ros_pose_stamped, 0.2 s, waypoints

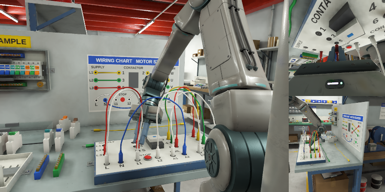R 388 51 60, -38 45 -81, -77 -64 0, 10. Base. Camera -118 289 292, 88 -45 -14, -45 -89 2
pose: {position: {x: 0.3882, y: 0.0507, z: 0.0599}, orientation: {x: -0.860, y: 0.406, z: 0.280, w: 0.130}}
gripper: {position: 0.0105}
base: {forward: 0.0000, left: 0.0000, turn_left: 0.000}

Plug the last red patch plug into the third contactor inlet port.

pose: {position: {x: 0.3883, y: 0.0508, z: 0.0533}, orientation: {x: -0.860, y: 0.405, z: 0.281, w: 0.129}}
gripper: {position: 0.0002}
